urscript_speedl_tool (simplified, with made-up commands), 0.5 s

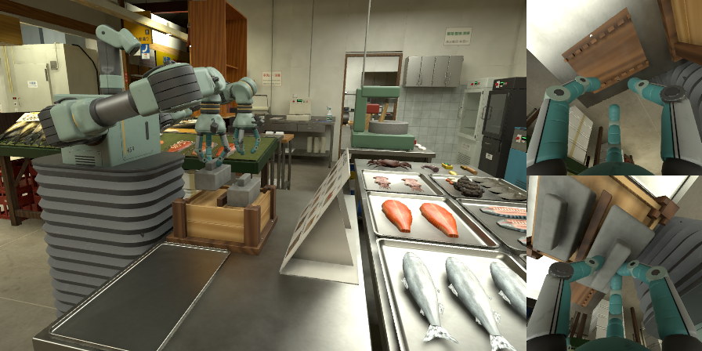R -161 198 980, -1 100 0, -97 0 24, 14, tips 0 -24 147, 7 8 143, -8 8 143. L -71 207 1270, 0 100 0, -24 0 -97, 45, tips 0 30 147, 26 -15 147, -26 -15 146. Base. Camera 427, 0 24 97, 100 -1 0

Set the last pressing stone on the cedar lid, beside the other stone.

right: speedl(in_tool([0.000, 0.000, 0.003, 0.00, 0.00, 0.00]), a=5)
right: rq_move(255)
right: set_thumb([0.000, 0.000, 0.000])
right: set_index([0.000, 0.000, 0.000])
right: set_middle([0.000, 0.000, 0.000])
left: speedl(in_tool([0.000, 0.001, 0.000, 0.00, 0.00, 0.00]), a=5)
left: rq_move(175)
left: set_thumb([0.000, 0.000, 0.000])
left: set_index([0.000, 0.000, 0.000])
left: set_middle([0.000, 0.000, 0.000])
set_base([0.000, 0.000, 0.000])
